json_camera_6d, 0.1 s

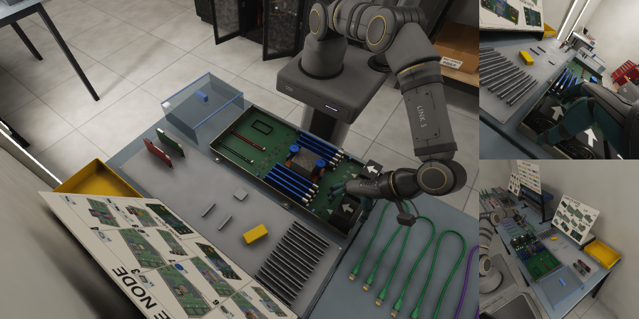R 259 121 663, -10 72 69, -77 -49 40, 70, tips 13 -2 105, 18 81 106, 3 81 105. Base. Camera 684, -5 -58 -81
{"arm": {"position": [0.259, 0.121, 0.663], "rotation": [-0.629, 0.492, -0.602, -0.771, -0.493, 0.403], "gripper": 0.070, "thumb": [0.013, -0.002, 0.105], "index": [0.018, 0.081, 0.106], "middle": [0.003, 0.081, 0.105]}, "base": [0.000, 0.000, 0.000]}

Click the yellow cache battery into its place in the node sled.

{"arm": {"position": [0.251, 0.109, 0.646], "rotation": [-0.603, 0.514, -0.610, -0.793, -0.473, 0.384], "gripper": 0.070, "thumb": [0.013, -0.002, 0.105], "index": [0.018, 0.081, 0.105], "middle": [0.003, 0.081, 0.105]}, "base": [0.000, 0.000, 0.000]}
